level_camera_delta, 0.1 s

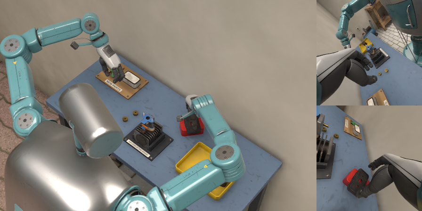R 146 1593 1224, 5 100 1, -17 -1 99, 84, tips 15 -2 125, 21 97 127, 4 97 125. L -159 1477 1321, 0 100 0, -75 0 66, 28, tips 15 -25 124, 22 -68 125, 5 -68 125. Base. Camera 1680, 1 78 63, 100 -1 0

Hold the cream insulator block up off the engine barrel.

R481448495500496500497t500501499i500499499m500495500 L500500500500500500501t500500500i500500500m500501500 B500500500
